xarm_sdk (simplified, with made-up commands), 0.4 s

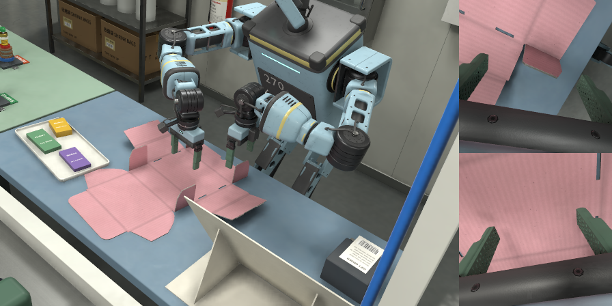R 536 -23 46, -1 1 -100, 1 -100 -1, 96. L 442 123 105, -2 -2 -100, -97 -23 2, 110. Base. Camera 1375 912 933, -62 -55 -56, -72 68 12
right.set_servo_cartesian([536.3, -23.1, 46.2, -179.7, 0.3, 0.6])
right.set_gripper_position(742)
left.set_servo_cartesian([442.2, 123.3, 104.6, 178.7, -0.6, -76.9])
left.set_gripper_position(850)
base.move(0.0, 0.0, 0.0)

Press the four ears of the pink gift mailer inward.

right.set_servo_cartesian([536.3, -22.5, 25.3, -179.6, 0.2, 0.6])
left.set_servo_cartesian([443.0, 127.0, 73.1, 179.9, 0.5, -89.5])
base.move(0.1, 0.0, 0.0)
